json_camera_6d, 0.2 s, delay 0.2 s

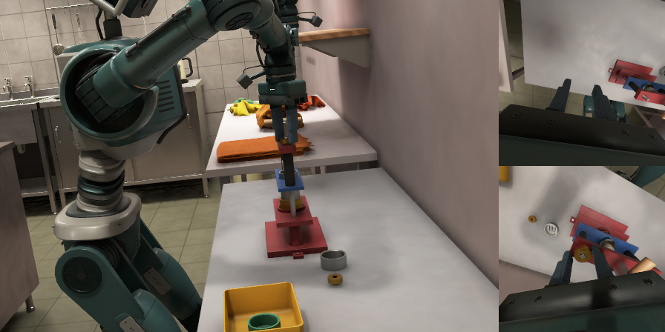R 80 -64 1276, 11 97 21, -58 -11 80, 35. L 116 -254 1614, 11 97 22, 0 22 -98, 38. Base. Camera 496, -11 -97 -22
{"right": {"position": [0.080, -0.064, 1.276], "rotation": [-0.804, 0.213, -0.555, -0.584, -0.112, 0.804], "gripper": 0.035}, "left": {"position": [0.116, -0.254, 1.614], "rotation": [0.994, -0.108, -0.023, 0.002, 0.221, -0.975], "gripper": 0.038}, "base": [0.000, 0.000, 0.000]}

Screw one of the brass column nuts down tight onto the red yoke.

{"right": {"position": [0.081, -0.064, 1.276], "rotation": [-0.805, 0.213, -0.554, -0.583, -0.113, 0.804], "gripper": 0.000}, "left": {"position": [0.116, -0.254, 1.614], "rotation": [0.994, -0.108, -0.023, 0.002, 0.221, -0.975], "gripper": 0.038}, "base": [0.000, 0.000, 0.000]}
